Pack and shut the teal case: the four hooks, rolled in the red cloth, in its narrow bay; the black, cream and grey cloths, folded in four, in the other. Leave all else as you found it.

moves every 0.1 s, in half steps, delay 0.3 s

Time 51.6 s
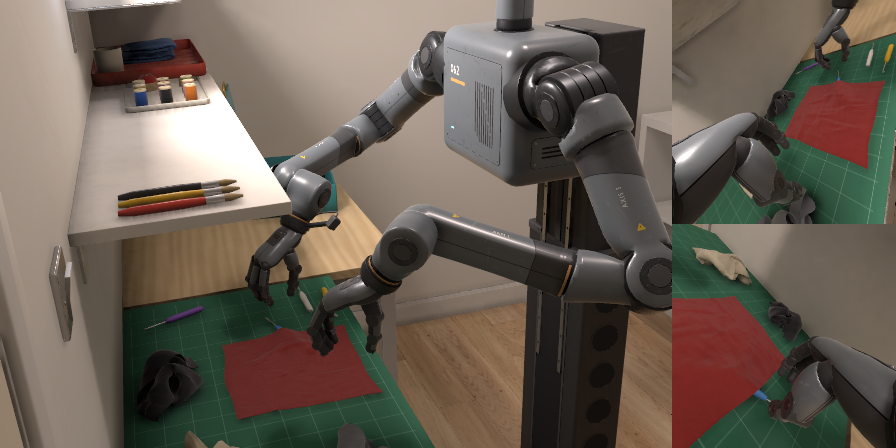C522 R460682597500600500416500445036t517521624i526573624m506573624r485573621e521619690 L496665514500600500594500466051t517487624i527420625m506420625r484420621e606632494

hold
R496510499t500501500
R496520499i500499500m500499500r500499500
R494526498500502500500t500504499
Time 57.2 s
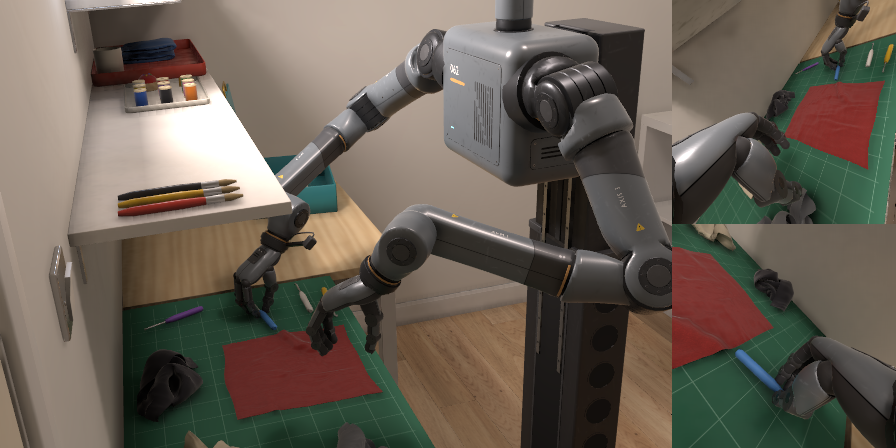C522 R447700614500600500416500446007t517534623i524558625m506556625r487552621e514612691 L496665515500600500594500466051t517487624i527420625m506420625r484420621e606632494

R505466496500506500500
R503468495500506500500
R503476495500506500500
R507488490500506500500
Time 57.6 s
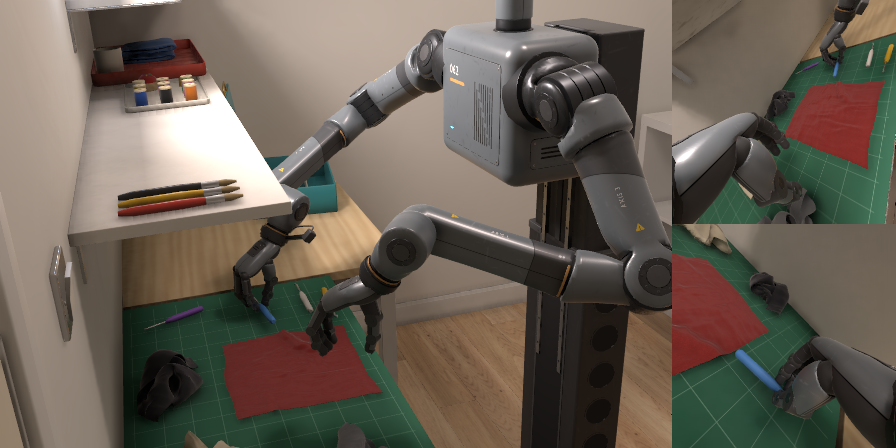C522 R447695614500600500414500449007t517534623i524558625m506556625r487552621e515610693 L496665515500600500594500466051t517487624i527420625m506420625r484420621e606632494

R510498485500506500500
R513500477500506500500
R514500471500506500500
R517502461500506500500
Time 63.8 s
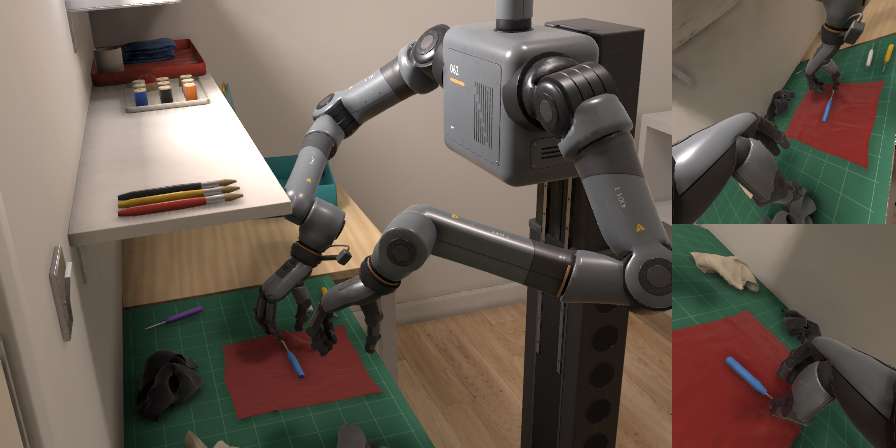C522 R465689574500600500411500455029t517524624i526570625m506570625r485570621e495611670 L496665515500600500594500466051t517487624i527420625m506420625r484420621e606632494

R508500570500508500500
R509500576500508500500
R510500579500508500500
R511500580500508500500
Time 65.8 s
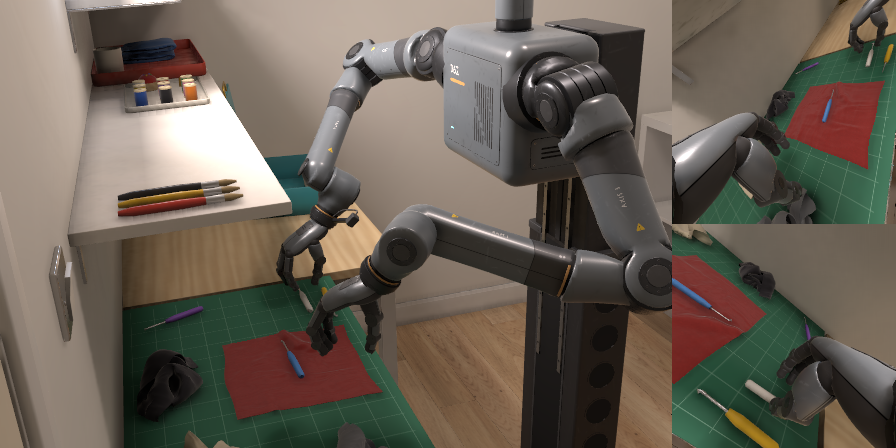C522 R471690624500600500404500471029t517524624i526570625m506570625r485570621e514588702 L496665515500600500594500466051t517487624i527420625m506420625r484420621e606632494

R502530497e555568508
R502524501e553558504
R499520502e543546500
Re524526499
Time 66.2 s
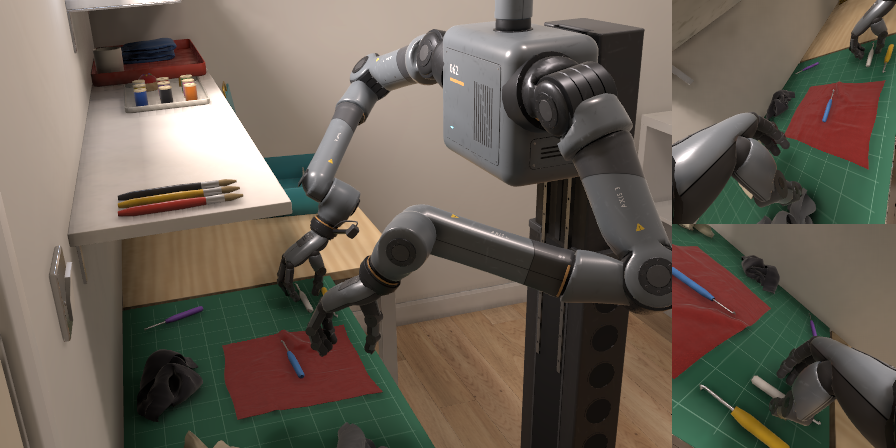C522 R471697624501600500404501471029t517524624i526570625m506570625r485570621e518596702 L496665515500600500594500466051t517487624i527420625m506420625r484420621e606632494

R500504500
hold
hold
Rt500503500i500497500m500497500r500497500
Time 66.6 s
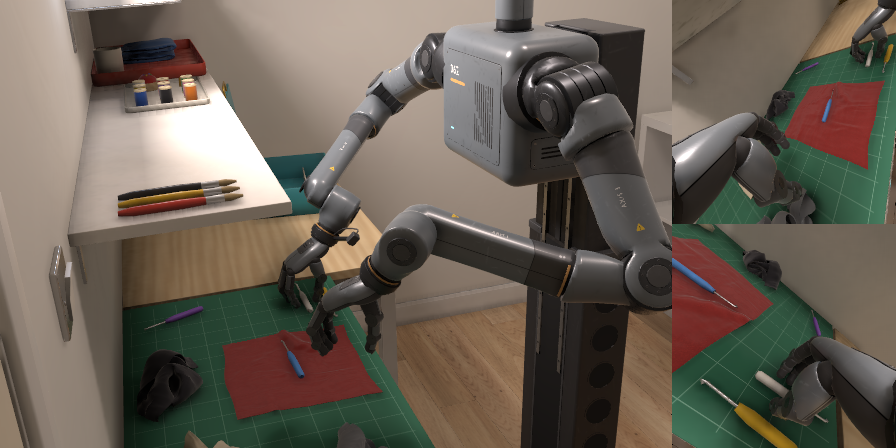C522 R471700624500600500404500472029t517524624i526570625m506570625r485570621e527606702 L496665515500600500594500466051t517487624i527420625m506420625r484420621e606633494

Rt500506500i500495500m500495500r500495500
Ri500495500m500495500r500494500
Rt500505500i499495500m500495500r501494500
Rt500504500i500495500m500495500r501494500
Rt500504500i499495500m500495500r501494500
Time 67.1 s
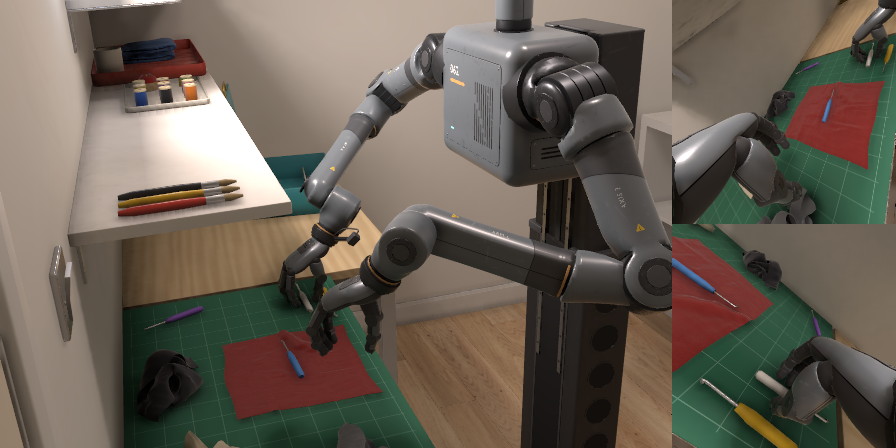C522 R471700624500600500404500472024t517526624i525567625m506567625r486568621e527606702 L496665515500600500594500466051t517487624i527420625m506420625r484420621e606633494

Rt500505500i499494500m500495500r501494500
Rt500501500i499494500m500495500r501494500
Rt500502499i500498499m500499499r500499499
Rt501507498i500497498r500498499
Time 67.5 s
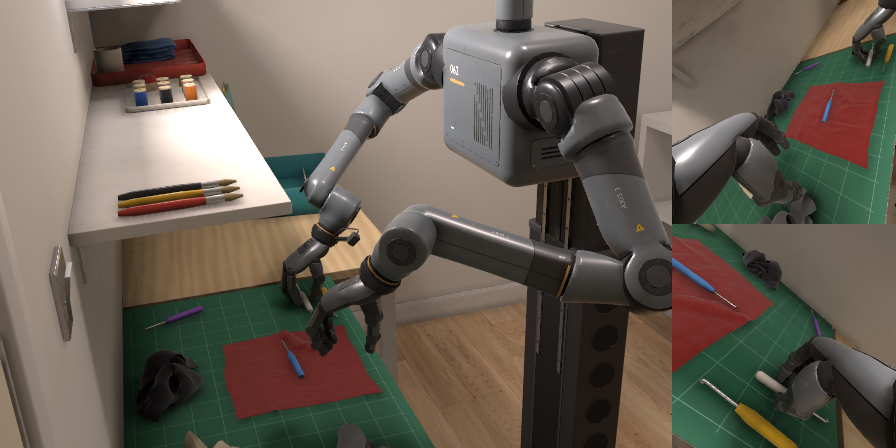C522 R471700624500600500404500472013t517532624i525561625m506561625r486560621e527606702 L496665515500600500594500466051t517487624i527420625m506420625r484420621e606633494

Rt501513496i500496498m500500499
Rt501513496i500495498m500498499r500499500
hold
Ri499493498r500498499
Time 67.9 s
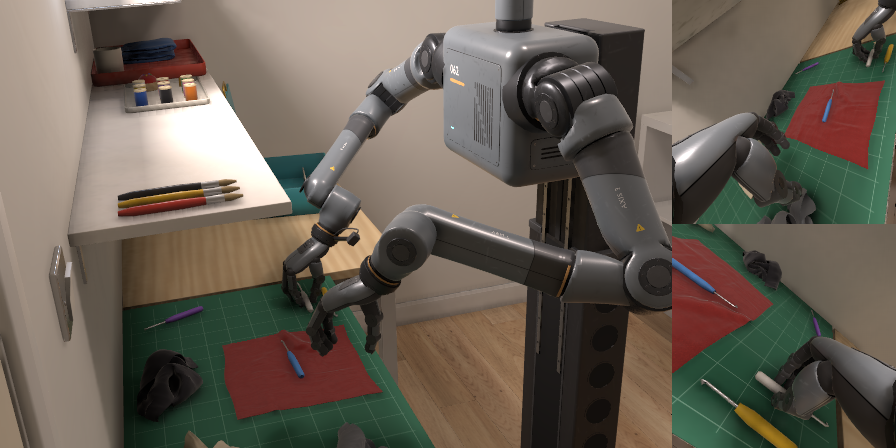C522 R471700624500600500404500472011t517531624i525559625m506559624r487557621e527606702 L496665515500600500594500466051t517487624i527420625m506420625r484420621e606633494

Rt501510497
hold
hold
R498490499
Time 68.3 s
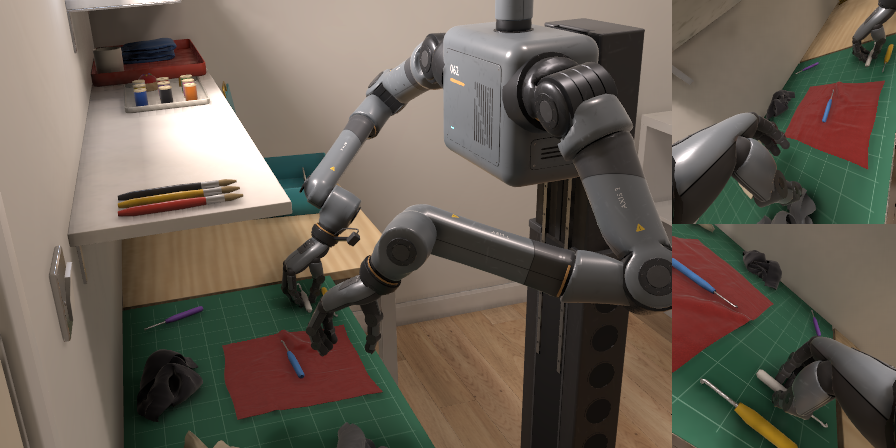C522 R471700624500600500404500472010t517534623i525560625m506560624r487557621e527606702 L496665515500600500594500466051t517487624i527420625m506420625r484420621e606633494

R499478497
R499470494
R498468492
R498472489
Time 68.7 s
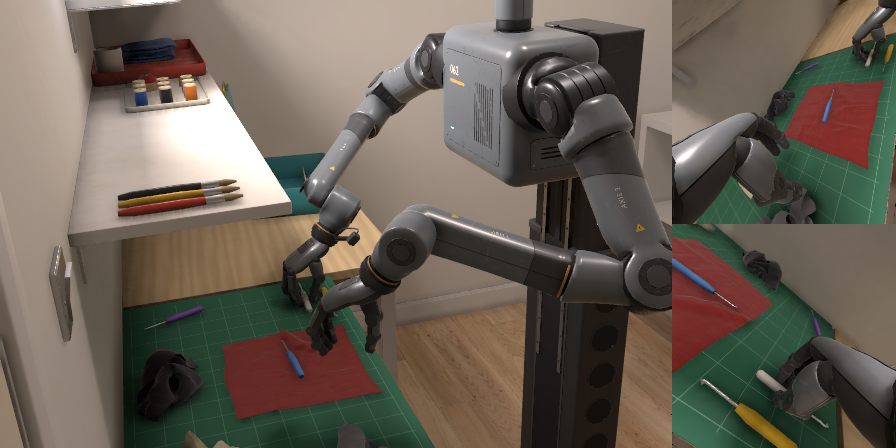C522 R471699624500600500404500472010t517533623i525560625m506559624r487557621e527605702 L496665515500600500594500466051t517487624i527420625m506420625r484420621e606633494

R499480487
R499490483
R500498478501500503500
R502502472
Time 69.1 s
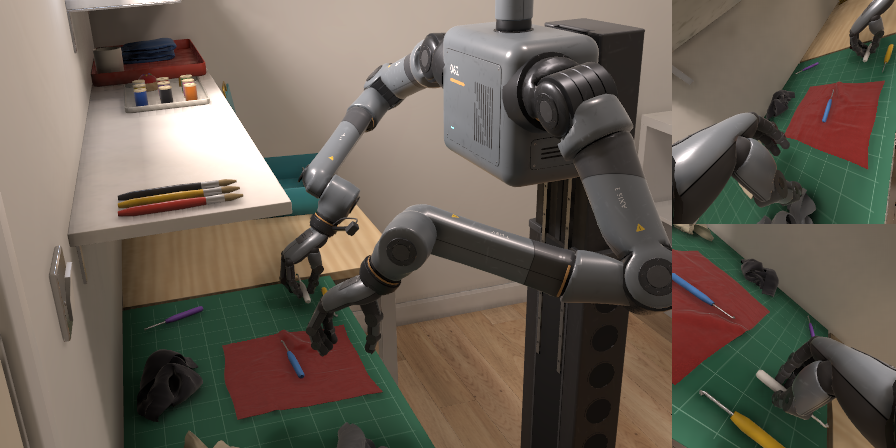C522 R471693622500600500404500472010t517533623i525560625m506559624r487557621e526602703 L496665515500600500594500466051t517487624i527420625m506420625r484420621e606633494

R505500457498496503500e548570482
R502498468497498505500e600602476
R502502497e579566483
Re529520493
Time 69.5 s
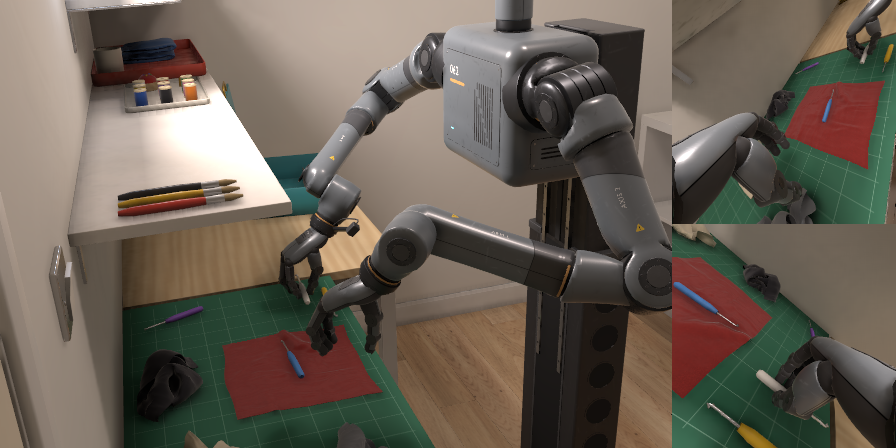C522 R471692618499600500404499472010t517533623i525560625m506559624r487557621e525605701 L496665515500600500594500466051t517487624i527420625m506420625r484420621e606633494

R497500501
hold
hold
hold
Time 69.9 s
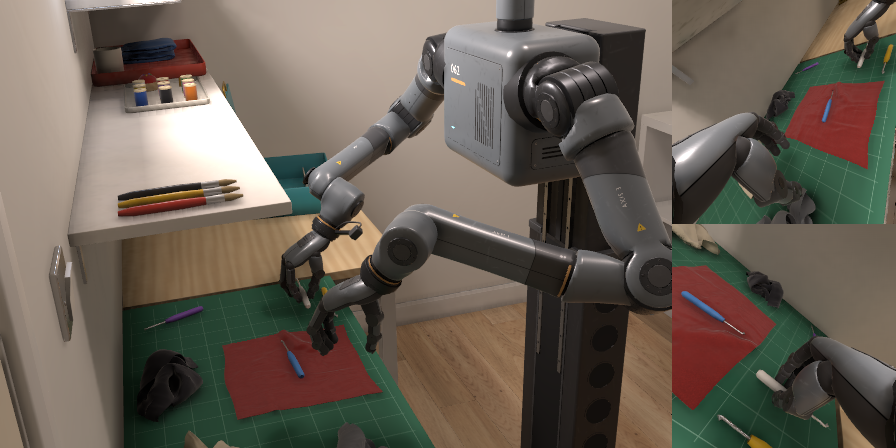C522 R471692614497600499404497471010t517533623i525560625m506559624r487557621e539619698 L497664515500600500594500466051t517487624i527420625m506420625r484420621e606632494

hold
R505486503
R507474504
R510464507
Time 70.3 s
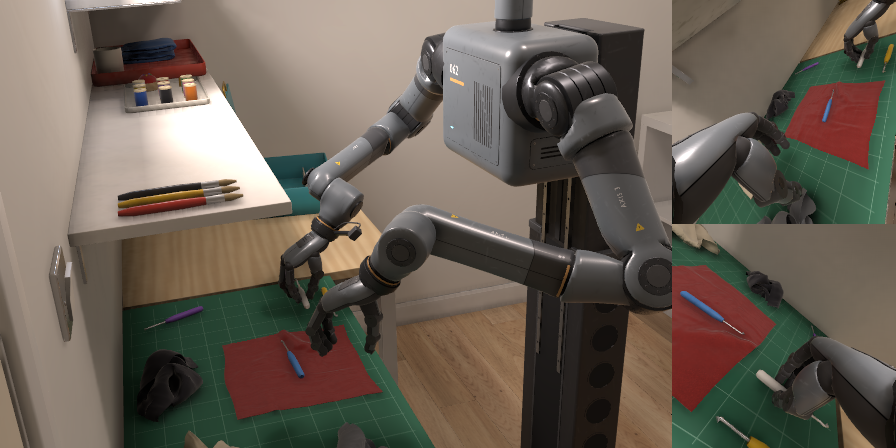C522 R471692614497600499404497471010t517533623i525560625m506559624r487557621e539619698 L496665515500600500594500466051t517487624i527420625m506420625r484420621e606632494

R512458508
R511462505
R509470504e503486509
R506484502e504494505
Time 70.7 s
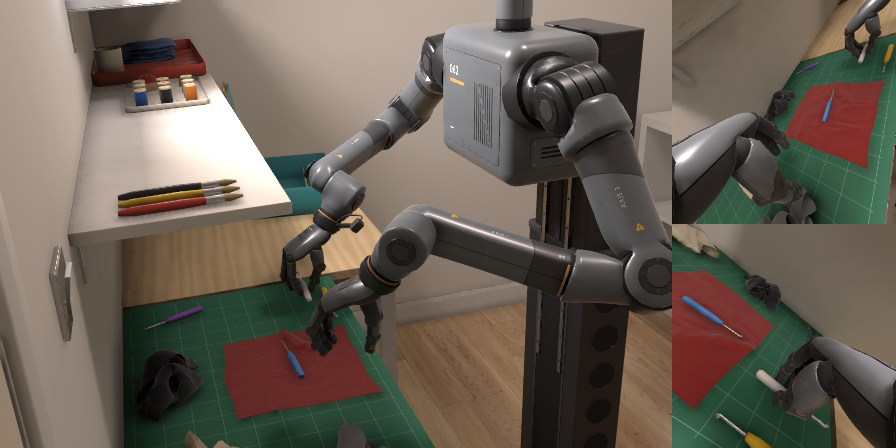C522 R472687615497600499404497471010t517533623i525560625m506559624r487557621e539616700 L496665515500600500594500466051t517487624i527420625m506420625r484420621e606632494

Rt500510497e502500501
R499500502
hold
hold
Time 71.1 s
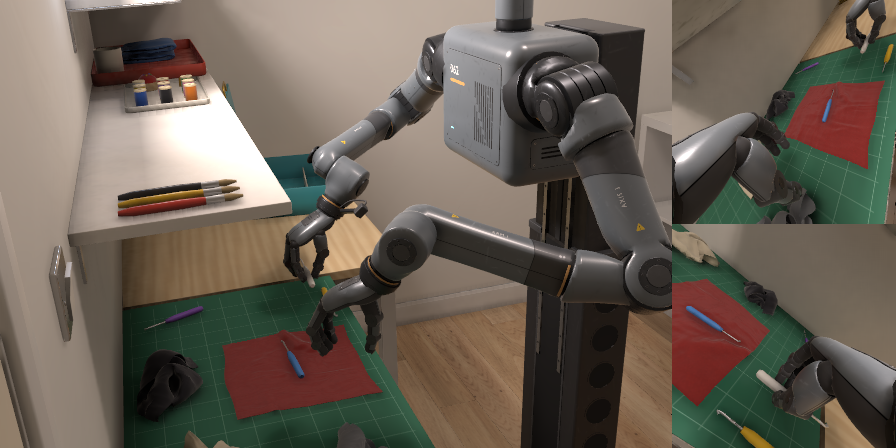C522 R474680616497600498404497471010t517533623i525560625m506559624r487557621e539612703 L496665515500600500594500466051t517487624i527420625m506420625r484420621e606632494

hold
R503500492497502498500
R504500486492504494500
R509500479486506493500
R512498472481508492500
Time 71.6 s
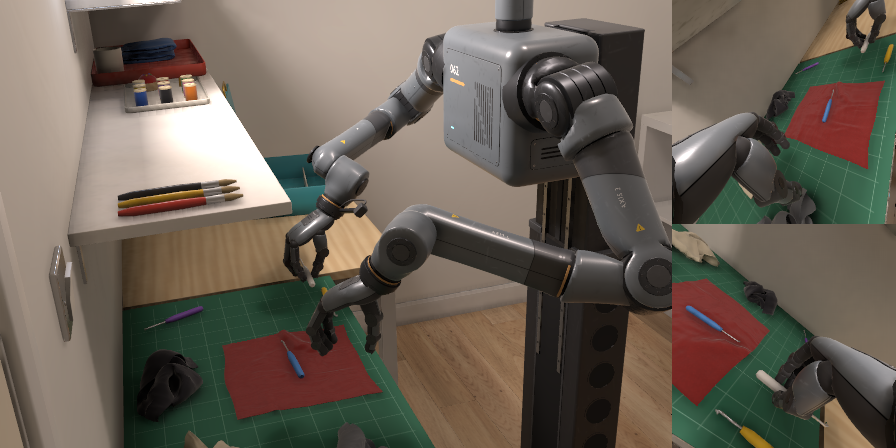C522 R474680616497600498404497471010t517533623i525559625m506559624r487557621e539612703 L496665515500600500594500466051t517487624i527420625m506420625r484420621e606633494

R516498465475512491500
R517496461471514486500
R515494460471514486500
R515494460471514486500e522524486
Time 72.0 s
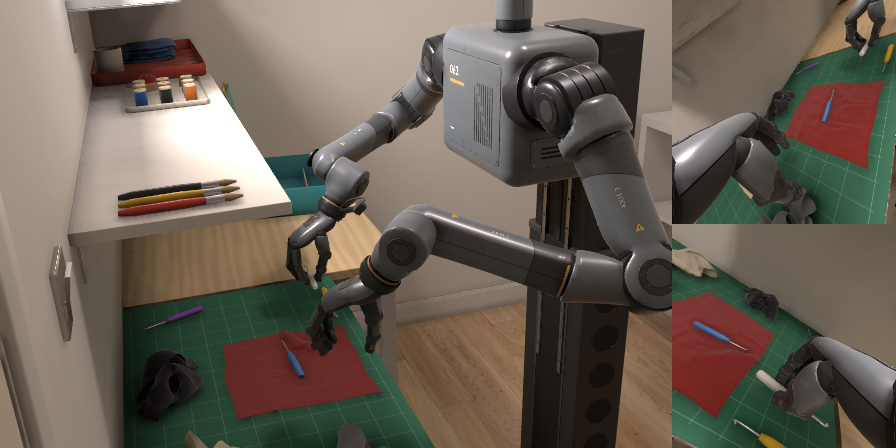C522 R477680610503599486403499477010t517533623i525559625m506559624r487557621e540615702 L496665515500600500594500466051t517487624i527420625m506420625r484420621e606633494

R515492460471514486500
R514490461471516486500
R513488463472516484500
R512486465471514483500
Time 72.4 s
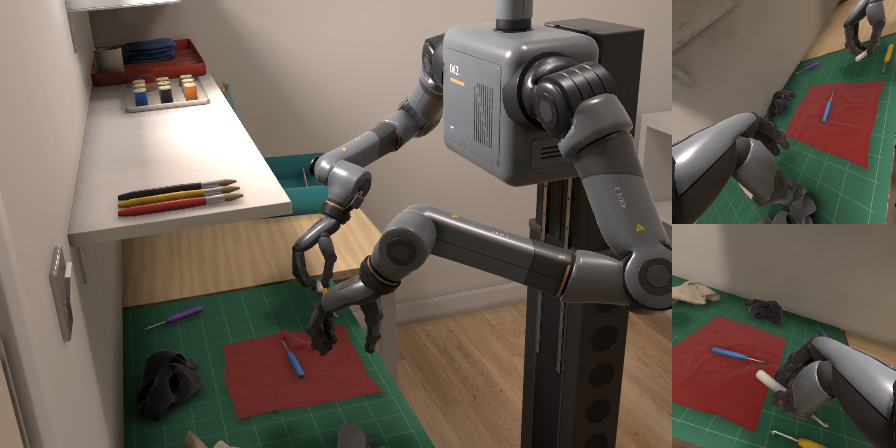C522 R481679600511593464401507487010t517533623i525559625m506559624r487557621e544619699 L496665515500600500594500466051t517487624i527420625m506420625r484420621e606632494

R511486466471514483500
R511486466473516482500
R509484468473516482500
R509482468473514482500e522520481
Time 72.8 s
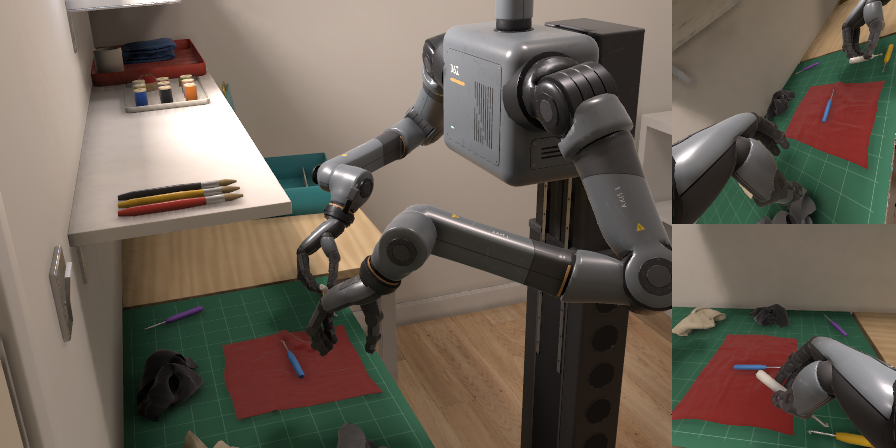C522 R484676592517580443402517495010t517533623i525559625m506559624r487557621e548624696 L496665515500600500594500466051t517487624i527420625m506420625r484420621e606632494

R508482470473514482500
R507482471475516481500
R503482473475516481500
R503480473475514481500
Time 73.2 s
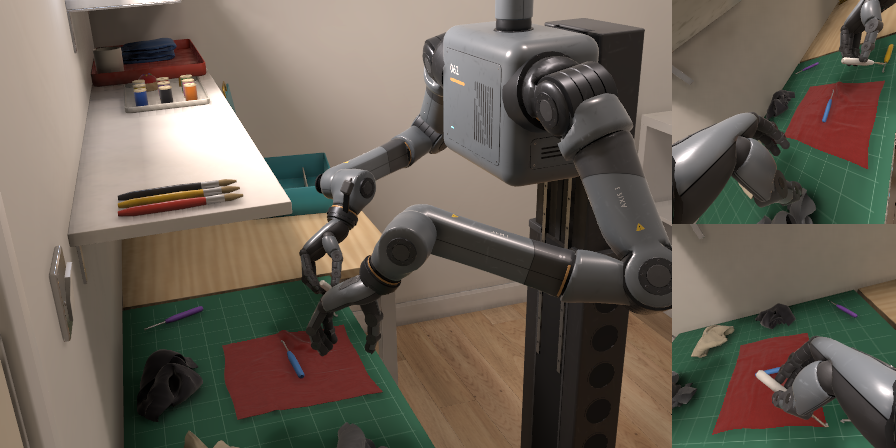C522 R486672584520564426405531501010t517533623i525559625m506559624r487557621e552628692 L496665515500600500594500466051t517487624i527420625m506420625r484420621e606632494

R505480474475514481500
R504480476476516479500
R501480477476516479500
R499480480476514479500
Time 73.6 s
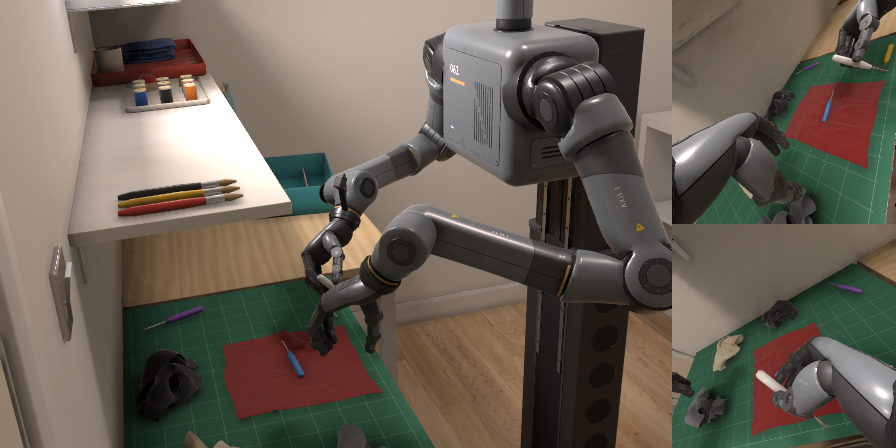C522 R487667577519545413411545504010t517533623i525559625m506559624r487557621e556632688 L496665515500600500594500466051t517487624i527420625m506420625r484420621e606632494

R499478480476514479500e520516477
R498478482476514479500e522516474
R498480482476514479500
R498480484477514477500
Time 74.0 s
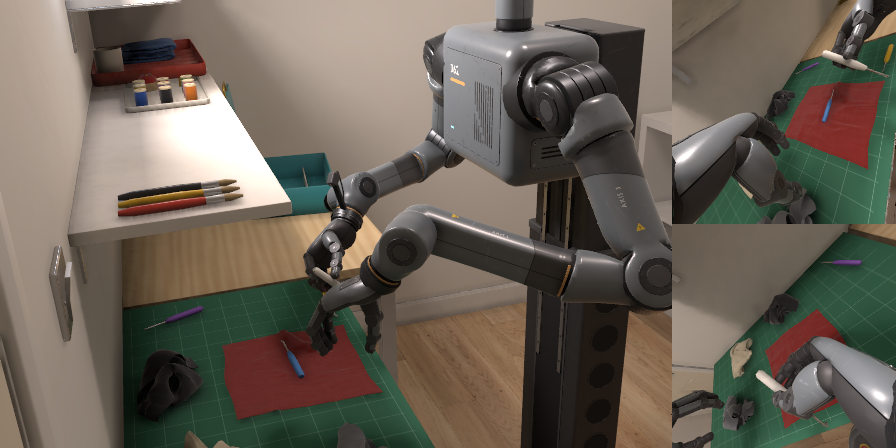C522 R487661572514525404420560504010t517533623i525559625m506559624r487557621e560635684 L496665515500600500594500466051t517487624i527420625m506420625r484420621e606632494

R496480485477514477500
R494480487477514477500
R494482487477514477500
R493482488477514477500
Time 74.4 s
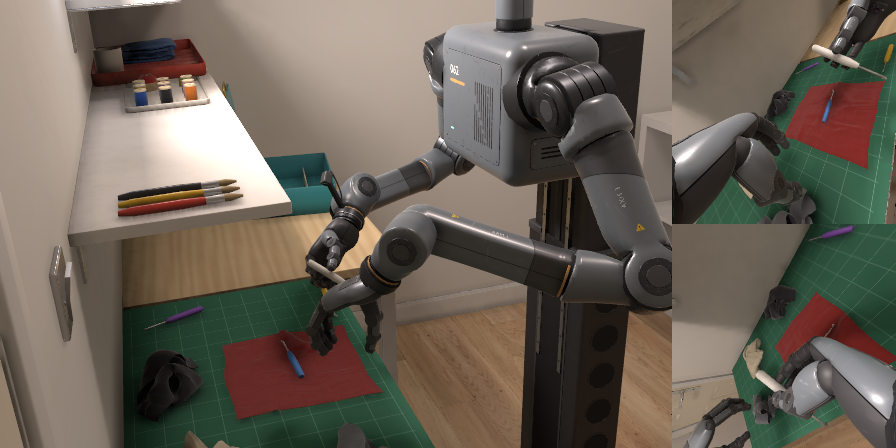C522 R487656568506505400432574500010t517533623i525559625m506559624r487557621e564638679 L496665515500600500594500466051t517487624i527420625m506420625r484420621e606632494

R493482488477514477500
R492482490478514476500
R491484492478514476500e521508468
R490486493478512476500e521508468
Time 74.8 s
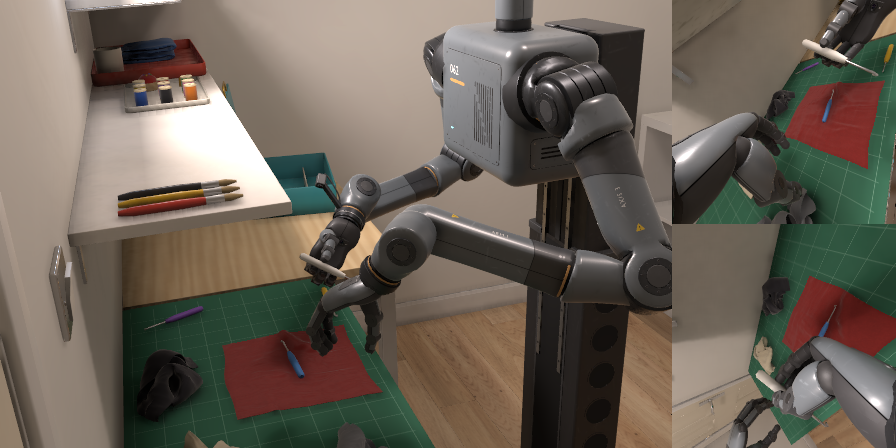C522 R485651565495487401446584492010t517533623i525559625m506559624r487557621e567640674 L496665515500600500594500466051t517487624i527420625m506420625r484420621e606632494

R492486494476512474500
R492486494478514476500
R490486493477514477500
R489486495477512477500
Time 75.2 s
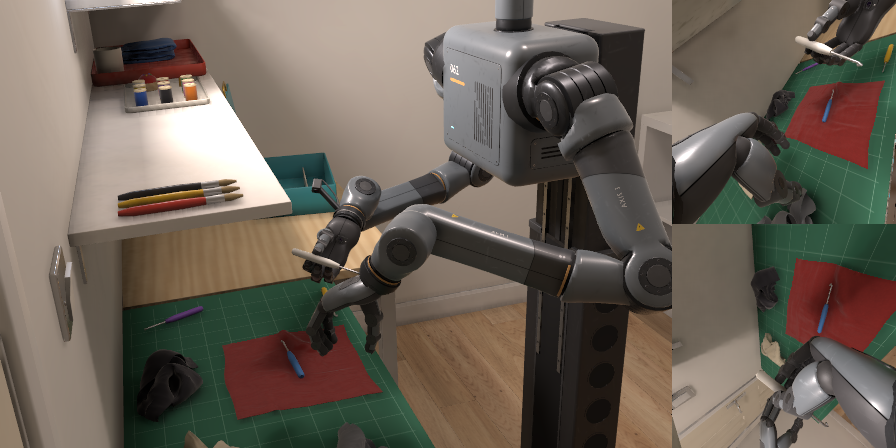C522 R482647563482473406462590481010t517533623i525559625m506559624r487557621e572642667 L496665515500600500594500466051t517487624i527420625m506420625r484420621e606632494

R489490498478512476500e503502488
R488492499479512474500e496502499
R488492499478512476500e499502494
R488492499478512476500e498502496
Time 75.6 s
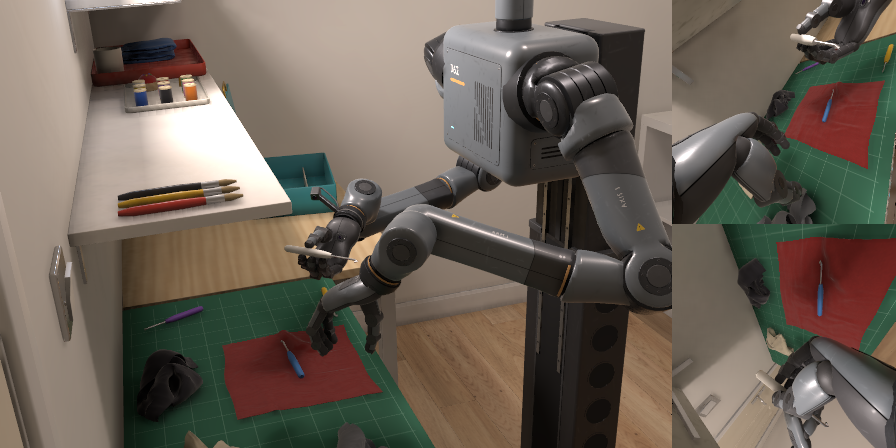C522 R480644562467461414476592468010t517533623i525559625m506559624r487557621e575643662 L496665515500600500594500466051t517487624i527420625m506420625r484420621e606632494

R488494499478512476500e494500501
R488494499478512476500e499502494
R488496499478512476500e499502494
R488498499477510473500e494502501
